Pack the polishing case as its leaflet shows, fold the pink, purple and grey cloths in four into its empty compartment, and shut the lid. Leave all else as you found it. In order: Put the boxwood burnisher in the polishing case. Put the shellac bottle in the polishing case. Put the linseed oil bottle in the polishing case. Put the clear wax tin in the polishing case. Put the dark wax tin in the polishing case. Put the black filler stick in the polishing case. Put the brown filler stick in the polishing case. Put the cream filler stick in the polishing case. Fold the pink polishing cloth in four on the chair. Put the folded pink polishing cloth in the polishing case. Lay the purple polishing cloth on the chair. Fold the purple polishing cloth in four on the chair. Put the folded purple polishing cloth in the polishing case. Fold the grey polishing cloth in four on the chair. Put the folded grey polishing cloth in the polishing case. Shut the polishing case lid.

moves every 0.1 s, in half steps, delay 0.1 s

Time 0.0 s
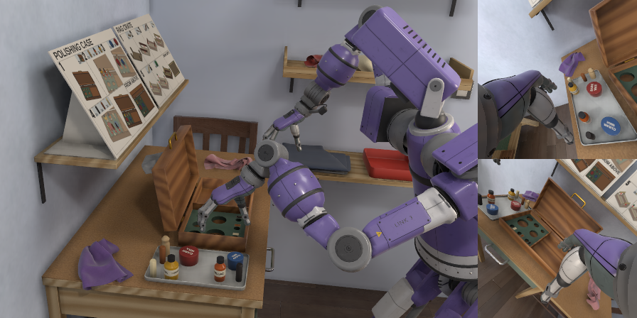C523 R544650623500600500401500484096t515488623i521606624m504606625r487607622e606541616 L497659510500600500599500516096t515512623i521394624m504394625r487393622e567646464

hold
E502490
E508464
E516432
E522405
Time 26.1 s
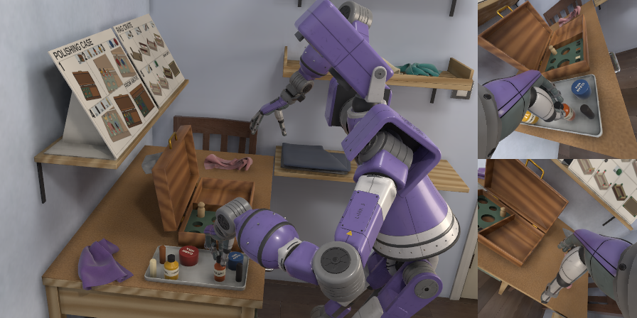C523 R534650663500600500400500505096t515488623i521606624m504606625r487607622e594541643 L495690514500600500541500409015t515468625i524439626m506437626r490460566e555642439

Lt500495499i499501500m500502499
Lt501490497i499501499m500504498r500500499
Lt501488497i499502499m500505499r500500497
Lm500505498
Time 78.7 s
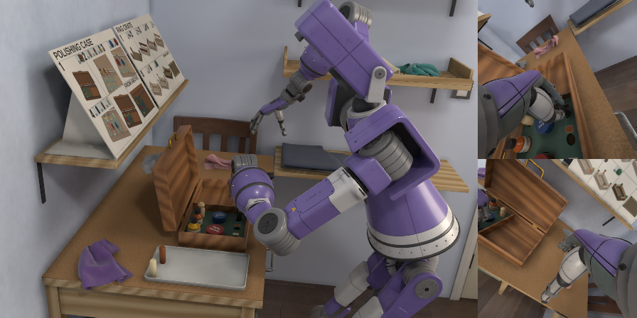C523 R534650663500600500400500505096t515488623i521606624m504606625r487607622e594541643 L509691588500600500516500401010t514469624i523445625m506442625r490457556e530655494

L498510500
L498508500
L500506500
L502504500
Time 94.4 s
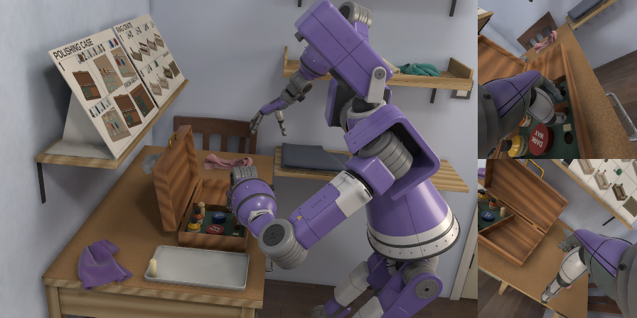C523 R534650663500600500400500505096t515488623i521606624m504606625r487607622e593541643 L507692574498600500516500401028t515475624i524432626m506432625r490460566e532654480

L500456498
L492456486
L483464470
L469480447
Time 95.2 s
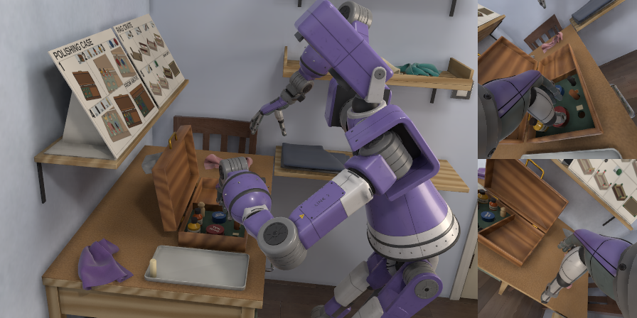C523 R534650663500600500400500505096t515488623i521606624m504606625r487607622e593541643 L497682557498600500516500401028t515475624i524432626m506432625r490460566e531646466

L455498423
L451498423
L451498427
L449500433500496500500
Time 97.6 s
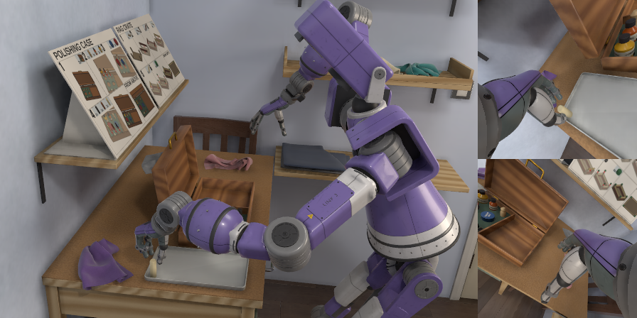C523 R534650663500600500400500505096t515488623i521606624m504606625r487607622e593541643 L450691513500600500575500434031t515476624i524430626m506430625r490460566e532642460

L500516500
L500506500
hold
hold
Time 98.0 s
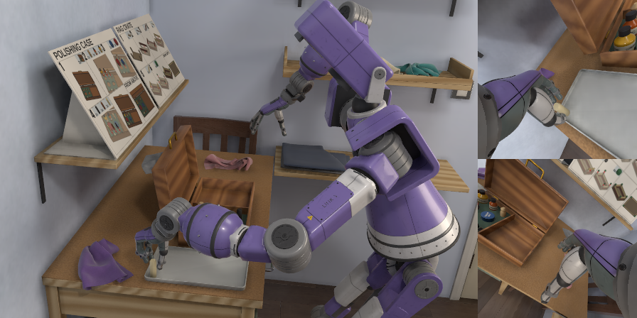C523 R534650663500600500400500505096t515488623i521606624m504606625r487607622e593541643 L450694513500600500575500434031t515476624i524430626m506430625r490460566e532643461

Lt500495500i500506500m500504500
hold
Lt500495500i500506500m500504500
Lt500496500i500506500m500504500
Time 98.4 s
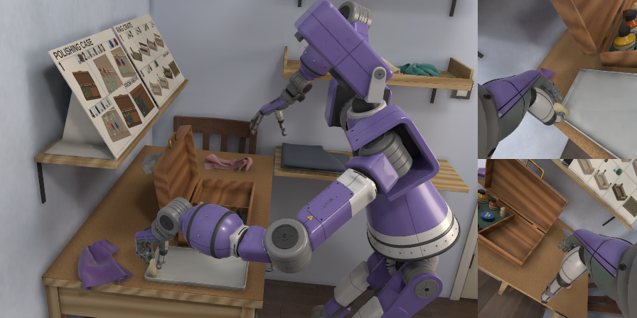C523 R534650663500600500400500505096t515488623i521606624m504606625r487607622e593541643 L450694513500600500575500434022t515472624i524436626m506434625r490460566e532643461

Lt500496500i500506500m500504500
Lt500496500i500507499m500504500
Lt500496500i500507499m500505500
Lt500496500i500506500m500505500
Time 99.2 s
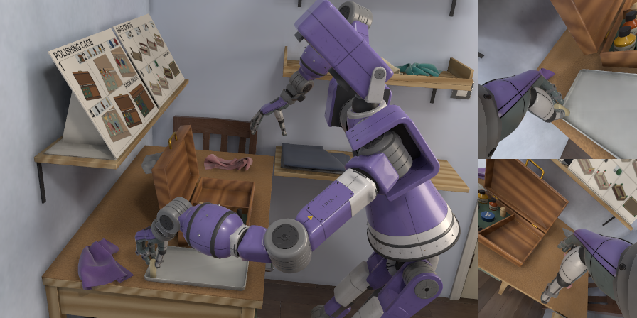C523 R534650663500600500400500505096t515488623i521606624m504606625r487607622e593541643 L450694513500600500575500434010t515466624i524444625m506438626r490460565e532643461

Lt501491498i499506499m500506498r500500497
Lr500500497
Lt500491497
Lr500500497
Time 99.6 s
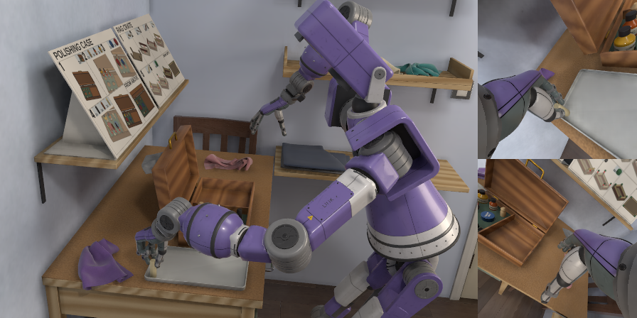C523 R534650663500600500400500505096t515488623i521606624m504606625r487607622e593541643 L450694513500600500575501434009t515466625i524445626m506439626r490460561e532643461

Lt501490497
L500496500m500506497r500499497
L500490500
L500478500r500499498
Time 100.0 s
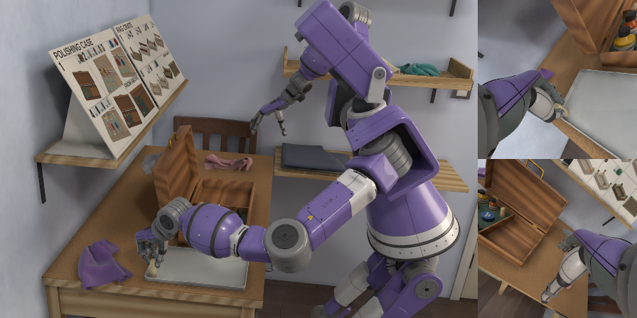C523 R534650663500600500400500505096t515488623i521606624m504606625r487607622e593541643 L450693513500600500575501434008t515466624i524446626m507439625r490459558e532642461

L500466500
L500456500
L500452500i499502499m499506498r500499499
L506456502
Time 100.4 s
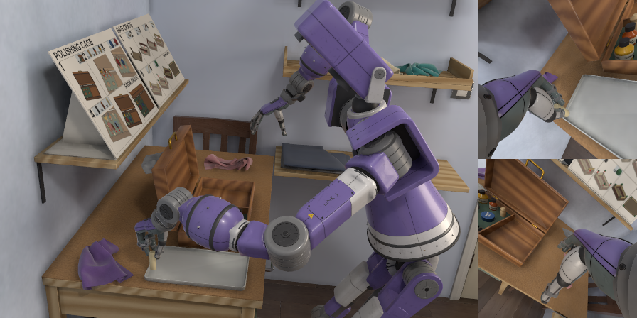C523 R534650663500600500400500505096t515488623i521606624m504606625r487607622e593541643 L450684513499600500575501434008t515466624i524446625m506439625r490458556e531639459

L518464508
L534474519
L551486529e516498478
L565498535500500498500
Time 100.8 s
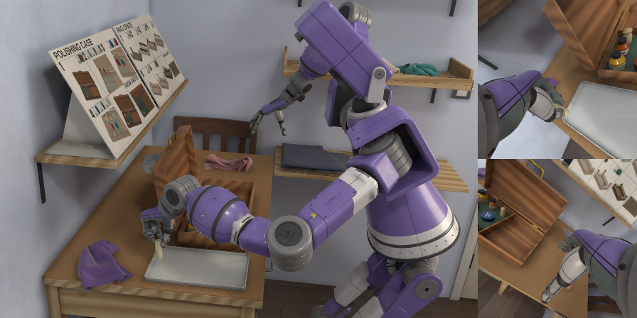C523 R534650663500600500400500505096t515488623i521606624m504606625r487607622e593541643 L457678517499600500576501434008t516466624i524446625m506439625r490457556e533638455

L569502537
L567500537
L567500537
L567502539
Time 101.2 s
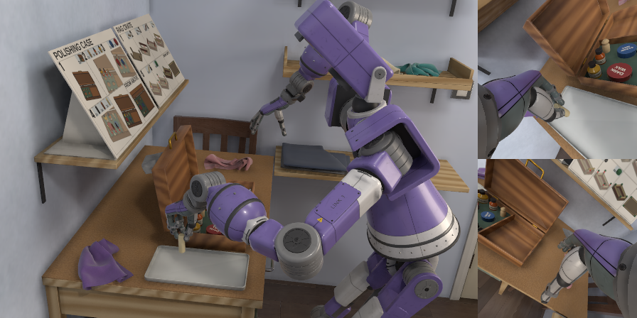C523 R534650663500600500400500505096t515488623i521606624m504606625r487607622e593541643 L472679525500600500576500435008t516466624i524446625m506439625r490457556e538641452

L563500539
L563500543t499491497
L557500547500504500500
L551500549500512500500
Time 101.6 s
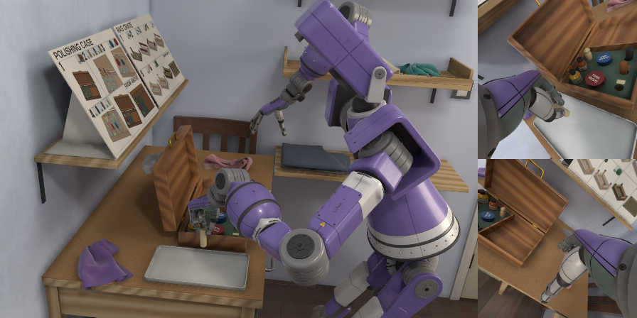C523 R534650663500600500400500505096t515488623i521606624m504606625r487607622e593541643 L486679534499600500575501434008t515466624i524446625m506439625r490457556e540644453

L543500547500522498500
L537500547500528498500
L533500549500528500500
L533500553500530500500e482500524
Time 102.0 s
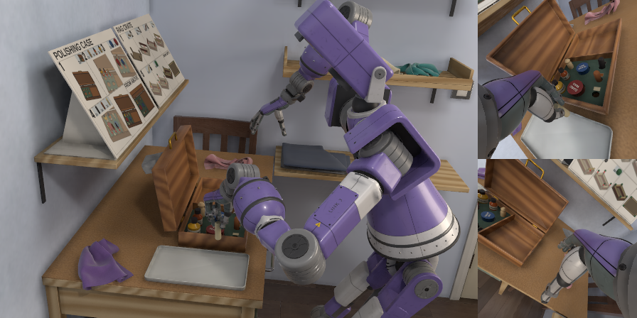C523 R534650663500600500400500505096t515488623i521606624m504606625r487607622e593541643 L495679544500600500561500421008t515466624i524446625m506439625r490457556e538646457

L533500553500528500500e480500526
L533500553500528500500
L533500555500528498500
L527504548500526498500
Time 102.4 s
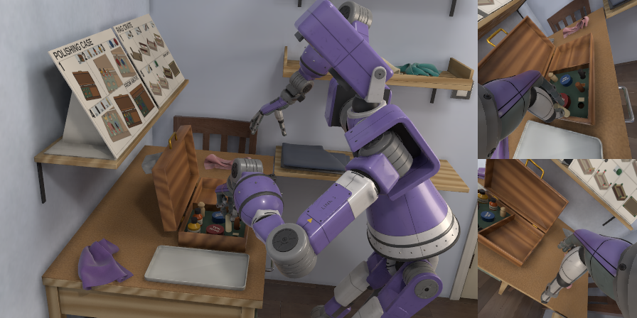C523 R534650663500600500400500505096t515488623i521606624m504606625r487607622e593541643 L502679556500600500543500410008t515466624i524446625m506439625r490457556e533646464

L519512536502520500500
L514518522502514500500
L508524512
L502528504
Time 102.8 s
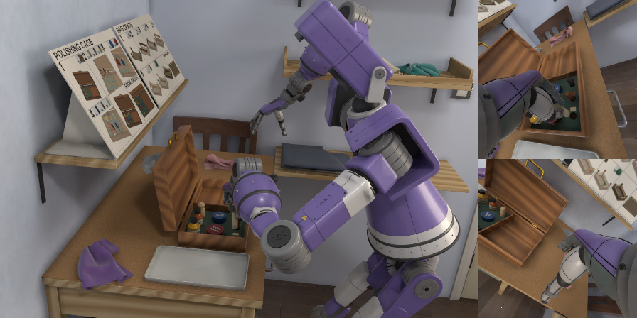C523 R534650663500600500400500505096t515488623i521606624m504606625r487607622e593541643 L506682561500600500533500405008t515466624i524446625m506439625r490457556e532648468

L500530500
L500528500
L500518500
L500510500
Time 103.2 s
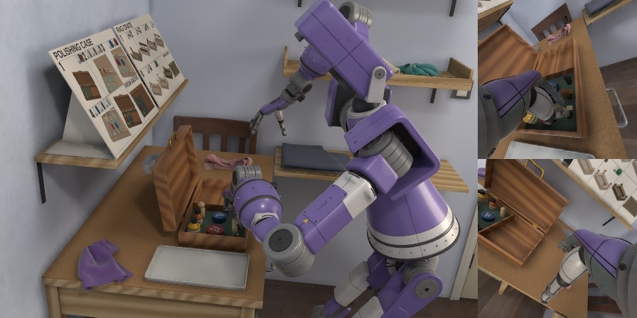C523 R534650663500600500400500505096t515488623i521606624m504606625r487607622e593541643 L506688562500600500533500405008t515465624i524446625m506439626r490457556e534651468

hold
hold
hold
L502500500500500502500
L502500498t499492498m500507497
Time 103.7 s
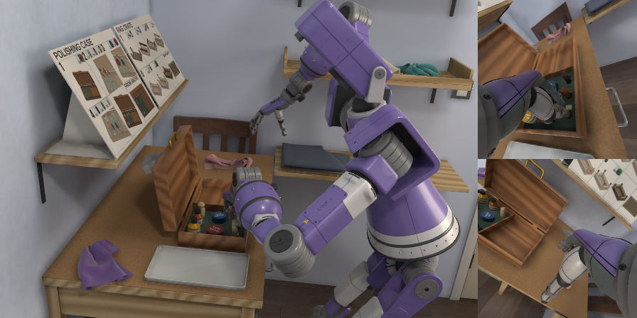C523 R534650663500600500400500505096t515488623i521606624m504606625r487607622e593541643 L506688562500600500533500406008t515465624i524446625m506439626r490457556e534651468

L502500498
L504500498502500502500
hold
L504500498502500502500
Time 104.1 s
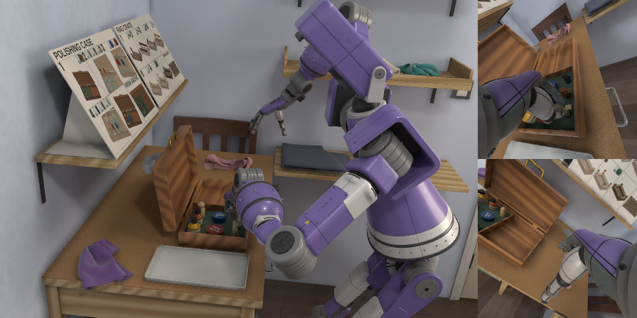C523 R534650663500600500400500505096t515488623i521606624m504606625r487607622e593541643 L507689561499600501533501406008t515466624i524446625m506439625r490457556e535651467

L502504500
L500510500
L500512500
L500510500
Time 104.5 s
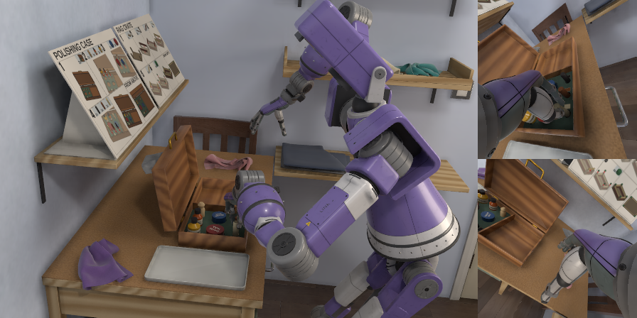C523 R534650663500600500400500505096t515488623i521606624m504606625r487607622e593541643 L507690561498600502533502406008t515466624i524446625m506439625r490457556e536652467

L500510500
L500510500
L500510500
L500510500
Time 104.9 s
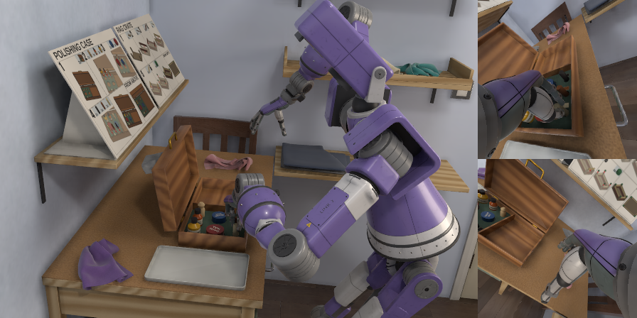C523 R534650663500600500400500505096t515488623i521606624m504606625r487607622e593541643 L507692561498600502533502406008t515466624i524446625m506439625r490457556e537653467

L500506500
L500504500
hold
hold
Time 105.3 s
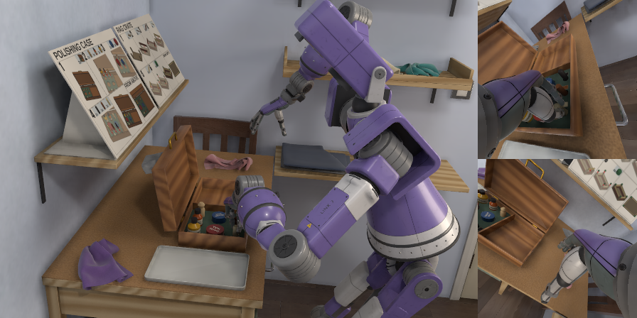C523 R534650663500600500400500505096t515488623i521606624m504606625r487607622e593541643 L507693561498600502533502406008t515466624i524446625m506439625r490457556e537653467

hold
Lt499495499i500501500m500504499
Lt500501500i500501500m500501500
Li500499500m500499500
Lt500501500i500498500m500498500
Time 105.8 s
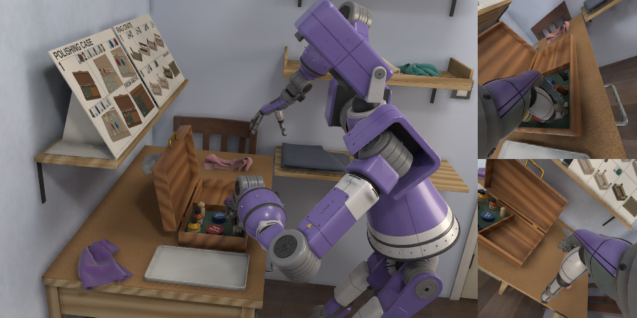C523 R534650663500600500400500505096t515488623i521606624m504606625r487607622e593541643 L507693561498600502533502406011t515468625i524446626m506438626r490457556e537653467

Lt500501500i500497500m500497500
Lt500503500i500496500m500497500
Lt500508500i500488500m500493500r500501504
Lt500506500m500495500r500501505
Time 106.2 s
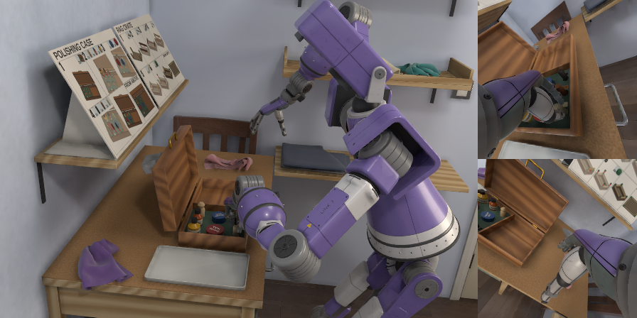C523 R534650663500600500400500505096t515488623i521606624m504606625r487607622e593541643 L507693561498600502533502406019t514471625i524440625m506434626r490458557e537653467

Li500492500m500498500r500501505
Lr500501505
Lr500501505
hold
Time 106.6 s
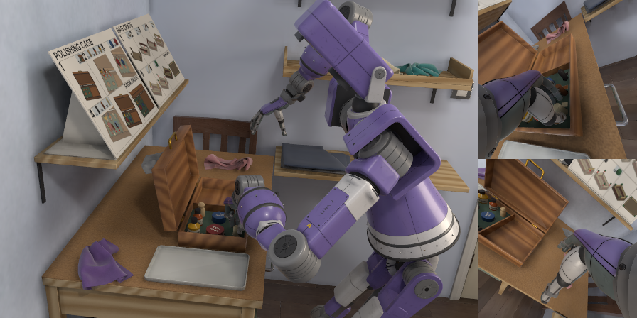C523 R534650663500600500400500505096t515488623i521606624m504606625r487607622e593541643 L507693561498600502533502406028t514475625i524432625m506431626r490459564e537653467

hold
Lt501500500r500500501
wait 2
L500494500
L500484500
L500470500
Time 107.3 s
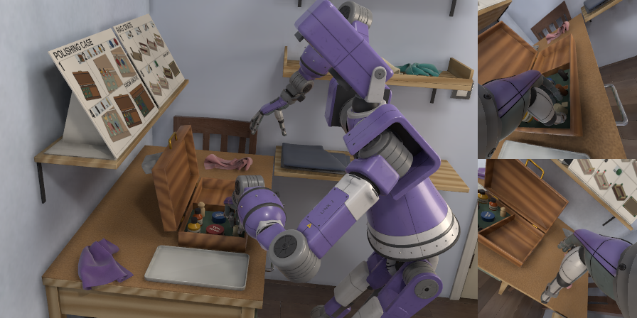C523 R534650663500600500400500505096t515488623i521606624m504606625r487607622e593541643 L507692561498600502533502406028t515475625i524432625m506431626r490460566e537653467

L500460500
L500456498
L498456494t500501500i500498500m500499500
L496458480500496500500
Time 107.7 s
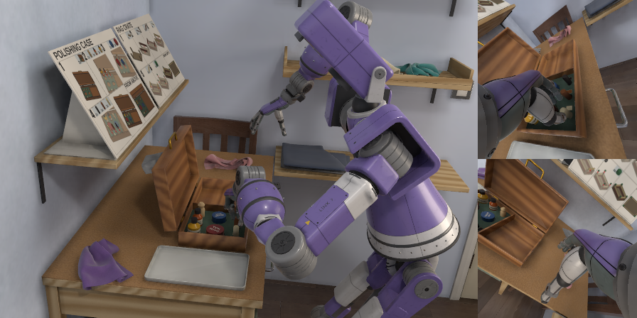C523 R534650663500600500400500505096t515488623i521606624m504606625r487607622e593541643 L507684561498600502533502406028t515475625i524432625m506431626r490460566e534649466

L491462464500490500500t500502500m500498500
L487468450500488498500t500503500i500497500m500497500
L485472442498488498500t500502500i500499500m500498500
L485474440498486498500t500504500i500496500m500496500
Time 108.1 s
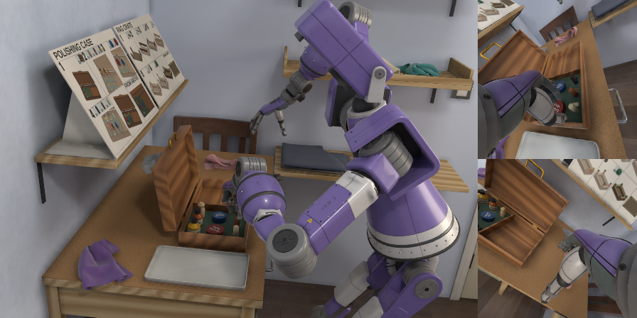C523 R534650663500600500400500505096t515488623i521606624m504606625r487607622e593541643 L504676552498600502539502408034t515477625i524429626m506429626r490460566e536645458

L485474440500486498500t500501500i500499500m500499500e517468452
L485474438500486498500t500505500i500495500m500496500
L485472438498486498500t500501500i500499500m500499500
L485476442498488498500t500505500i500495500m500495500
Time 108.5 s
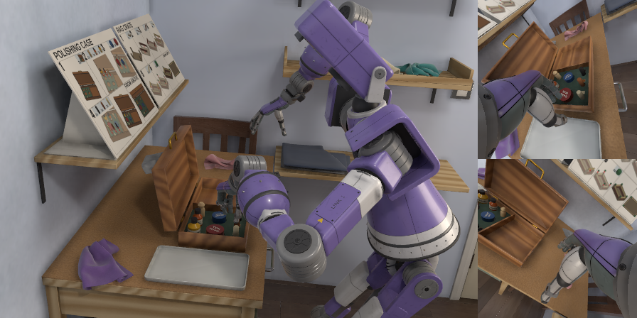C523 R534650663500600500400500505096t515488623i521606624m504606625r487607622e593541643 L501670538499600501549501413041t515481625i524425626m506425626r490460566e540638448

L485476446498488500500t500501500i500499500m500499500
L491482458500490500500t500504500i500496500m500496500
L494488472500494498500
L496496486
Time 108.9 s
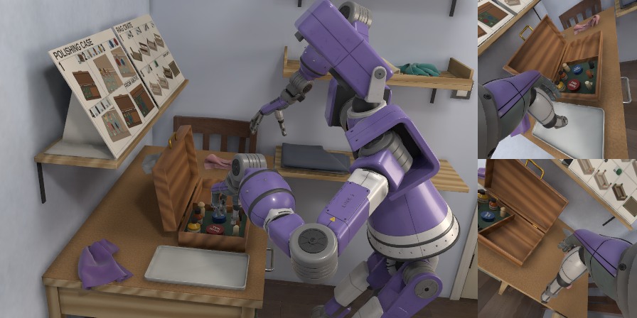C523 R534650663500600500400500505096t515488623i521606624m504606625r487607622e593541643 L498665528500600501556501417047t515484625i524422626m506422626r490460566e544634442

hold
hold
hold
Re512504506
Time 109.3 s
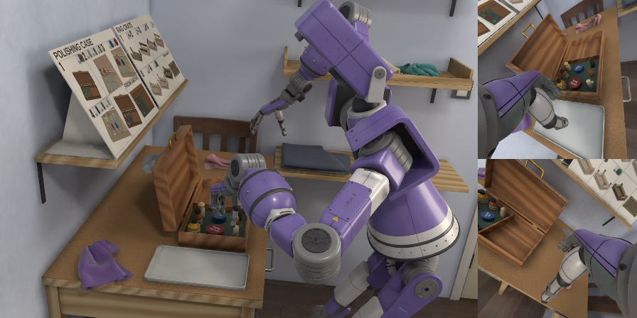C523 R534650663500600500400500505096t515488623i521606624m504606625r487607622e593541643 L498665527500600500556500417050t515485625i524421626m506420626r490460566e544634442

Re530512515
Re538518519
Re534516517
Re524514512
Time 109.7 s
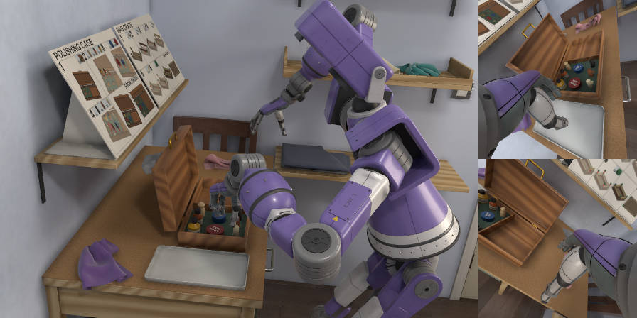C523 R534650663500600500400500505096t515488623i521606624m504606625r487607622e600545646 L498665527500600500556500417050t515485625i524421626m506420626r490460566e544634442

Re520512510
Re518510508
hold
Re512508506
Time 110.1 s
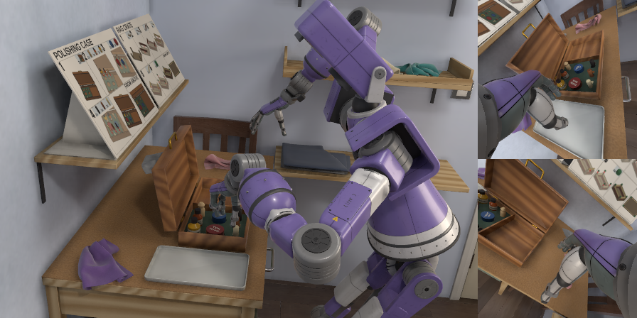C523 R534650663500600500400500505096t515488623i521606624m504606625r487607622e604547648 L498665527500600500556500417050t515485625i524421626m506420626r490460566e544634442

hold
Re514508506
hold
Re512508506
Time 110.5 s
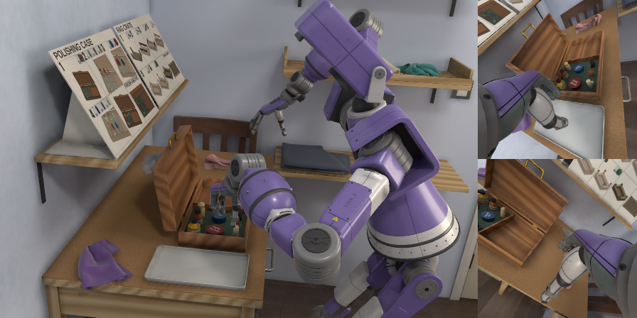C523 R534650663500600500400500505096t515488623i521606624m504606625r487607622e606548649 L498665527500600500556500417050t515485625i524421626m506420626r490460566e544634442

hold
Re512510506
hold
Re514512506
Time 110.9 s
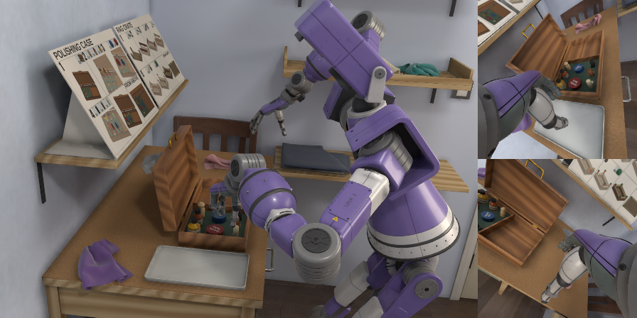C523 R534650663500600500400500505096t515488623i521606624m504606625r487607622e609550650 L498665527500600500556500417050t515485625i524421626m506420626r490460566e544634442

hold
Re516514508
hold
hold
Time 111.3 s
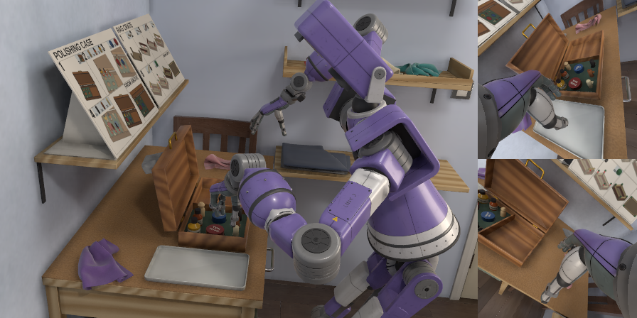C523 R534650663500600500400500505096t515488623i521606624m504606625r487607622e612553652 L498665527500600500556500417050t515485625i524421626m506420626r490460566e544634442

hold
hold
R496498498500500502500
R484498492498498506500
R468496481496494514500
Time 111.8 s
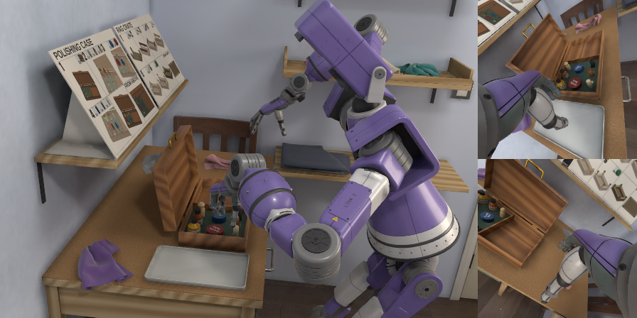C523 R532650662498600499400498505096t515488623i521606624m504606625r487607622e612553652 L498665527500600500556500417050t515485625i524421626m506420626r490460566e544634442

R448492473496492522500
R435488465495492530500
R423482461495494534500
R417476459495498538500e485548536
